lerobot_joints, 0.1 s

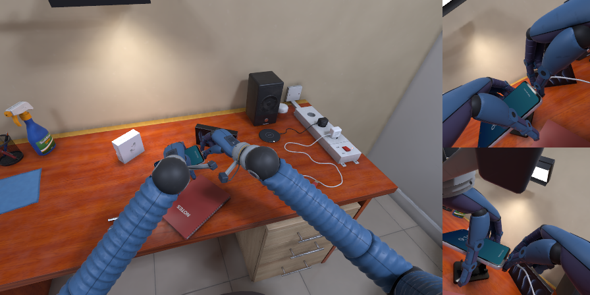R joints 15 35 -25 129 -162 45 -144, 649 -121 146, 51 42 -75, 76 19 62, 2, tips 16 28 145, 14 54 144, 7 37 66, -9 36 57. L joints 27 13 -46 122 -11 -85 61, 639 -62 110, 37 -25 -89, -93 -15 -34, 66, tips 18 1 146, 22 -85 142, 5 -77 142, -11 -80 138. Torso joints 364. Camera 92 -25 667, 72 -20 -66, -26 -97 1
{"right_j1.pos": 15.2, "right_j2.pos": 34.9, "right_j3.pos": -24.8, "right_j4.pos": 129.1, "right_j5.pos": -162.3, "right_j6.pos": 45.3, "right_j7.pos": -144.3, "right_grip.pos": 2, "right_thumb_x.pos": 16.4, "right_thumb_y.pos": 28.3, "right_thumb_z.pos": 145.0, "right_index_x.pos": 14.0, "right_index_y.pos": 54.2, "right_index_z.pos": 143.8, "right_middle_x.pos": 6.8, "right_middle_y.pos": 37.0, "right_middle_z.pos": 66.1, "right_ring_x.pos": -9.0, "right_ring_y.pos": 35.7, "right_ring_z.pos": 57.4, "left_j1.pos": 27.5, "left_j2.pos": 13.1, "left_j3.pos": -45.6, "left_j4.pos": 122.3, "left_j5.pos": -11.1, "left_j6.pos": -84.6, "left_j7.pos": 60.9, "left_grip.pos": 57, "left_thumb_x.pos": 17.7, "left_thumb_y.pos": 0.7, "left_thumb_z.pos": 145.9, "left_index_x.pos": 22.1, "left_index_y.pos": -85.0, "left_index_z.pos": 142.0, "left_middle_x.pos": 5.3, "left_middle_y.pos": -76.6, "left_middle_z.pos": 142.0, "left_ring_x.pos": -10.9, "left_ring_y.pos": -79.6, "left_ring_z.pos": 137.5, "t1.pos": 363.7}

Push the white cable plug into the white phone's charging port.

{"right_j1.pos": 15.1, "right_j2.pos": 34.9, "right_j3.pos": -24.8, "right_j4.pos": 129.1, "right_j5.pos": -162.3, "right_j6.pos": 45.2, "right_j7.pos": -144.2, "right_grip.pos": 10, "right_thumb_x.pos": 15.4, "right_thumb_y.pos": 19.3, "right_thumb_z.pos": 145.0, "right_index_x.pos": 15.0, "right_index_y.pos": 60.2, "right_index_z.pos": 141.8, "right_middle_x.pos": 6.8, "right_middle_y.pos": 37.0, "right_middle_z.pos": 68.1, "right_ring_x.pos": -9.0, "right_ring_y.pos": 33.7, "right_ring_z.pos": 61.4, "left_j1.pos": 27.6, "left_j2.pos": 12.9, "left_j3.pos": -45.7, "left_j4.pos": 122.2, "left_j5.pos": -11.2, "left_j6.pos": -84.9, "left_j7.pos": 60.8, "left_grip.pos": 44, "left_thumb_x.pos": 17.7, "left_thumb_y.pos": -26.4, "left_thumb_z.pos": 147.9, "left_index_x.pos": 21.2, "left_index_y.pos": -60.4, "left_index_z.pos": 138.9, "left_middle_x.pos": 5.8, "left_middle_y.pos": -73.9, "left_middle_z.pos": 142.2, "left_ring_x.pos": -10.6, "left_ring_y.pos": -75.5, "left_ring_z.pos": 137.2, "t1.pos": 363.7}
